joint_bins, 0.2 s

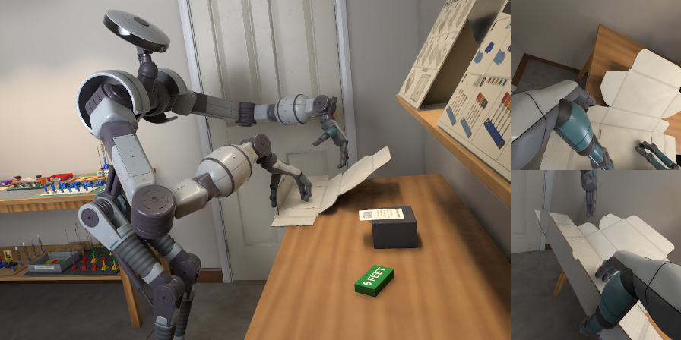R joints 64 41 -56 121 37 -72 34, 614 -39 24, -3 3 -100, 85 52 -1, 100, tips 21 -2 153, 30 118 155, 6 118 155. L joints 81 54 -55 87 97 -73 64, 756 244 123, -36 -79 -50, -69 -14 71, 119, tips 21 14 152, 30 -128 154, 6 -130 154. Torso joints 448. Base. Camera 872 -1488 495, -24 94 -23, 97 22 -13

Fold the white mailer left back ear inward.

128 128 128 128 128 128 128 221 128 127 127 128 128 128 128 128 128 126 129 130 125 134 128 150 255 128 128 128 128 128 128 128 128 128 128 128 128 128
